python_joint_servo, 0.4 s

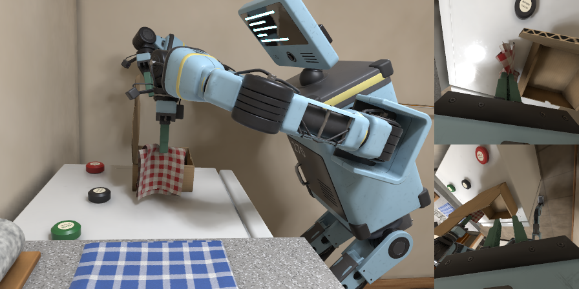R joints 138 33 -83 48 123 -108 38, 610 -256 1101, -15 50 -85, -23 -86 -46, 25. L joints 134 21 -88 81 98 -103 61, 560 111 998, 0 10 -99, 0 -99 -10, 3. Torso joints 351. Base. Camera 576 923 1225, -18 -95 -25, -98 16 9
right.servo_j([2.400, 0.575, -1.457, 0.831, 2.153, -1.889, 0.660])
right.gripper.move(0.025)
left.servo_j([2.339, 0.361, -1.539, 1.413, 1.709, -1.803, 1.059])
left.gripper.move(0.003)
torso.move(0.351)
base.move(0.000, 0.000, 0.000)

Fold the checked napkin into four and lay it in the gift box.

right.servo_j([2.398, 0.575, -1.457, 0.832, 2.154, -1.887, 0.660])
left.servo_j([2.309, 0.178, -1.574, 1.295, 1.685, -1.765, 1.118])
left.gripper.move(0.004)
torso.move(0.352)
